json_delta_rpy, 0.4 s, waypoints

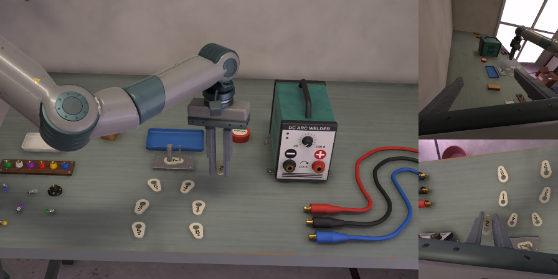R 501 -707 88, -5 -12 -99, -47 88 -8, 21. L 507 -62 313, 32 -87 -36, -83 -45 34, 128. Camera -372 -1409 964, 62 53 -58, 66 -75 3

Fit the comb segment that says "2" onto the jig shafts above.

{"right": {"position": {"x": 15.5, "y": 48.3, "z": 2.8}, "rotation": {"roll": -7.9, "pitch": -4.5, "yaw": 34.1}, "grip": 0.12}, "left": {"position": {"x": 0.6, "y": 0.0, "z": -0.1}, "rotation": {"roll": 0.0, "pitch": -0.1, "yaw": 0.0}}}
